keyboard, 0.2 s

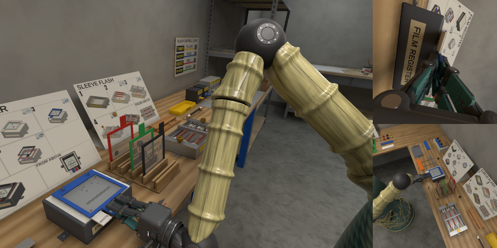R -153 429 421, -89 -2 46, 2 -100 0, 3. Base. Camera 1364, 2 41 91, 100 -6 0

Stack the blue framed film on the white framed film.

> z16
